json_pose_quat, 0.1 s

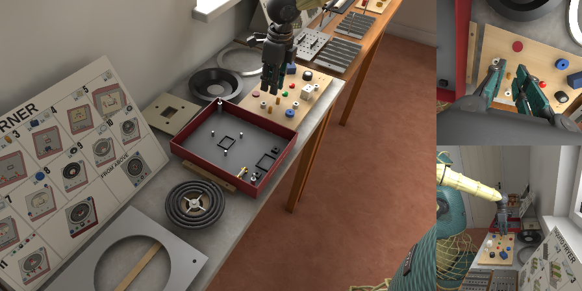R 651 -340 82, -1 1 -100, 0 -100 -1, 23. Camera 355 396 664, 37 -57 -74, -83 -56 1
{"arm": {"position": [0.651, -0.340, 0.082], "rotation": [0.004, -1.000, 0.001, 0.004], "gripper": 0.023}}

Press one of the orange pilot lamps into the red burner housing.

{"arm": {"position": [0.653, -0.346, 0.077], "rotation": [0.001, -1.000, 0.007, 0.003]}}
